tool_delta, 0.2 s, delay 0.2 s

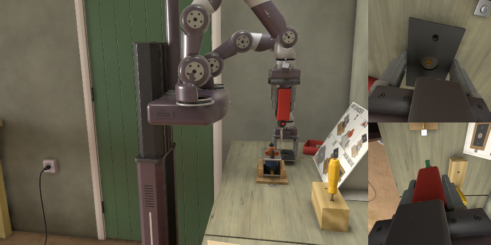R 326 196 1103, -1 100 1, 100 1 -6, 46. L 448 482 1458, 0 100 0, -98 0 21, 80. Base. Camera 518, -1 22 98, 100 3 0

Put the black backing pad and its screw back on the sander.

R500500499500500500490 L508504412500500500490 B500500500
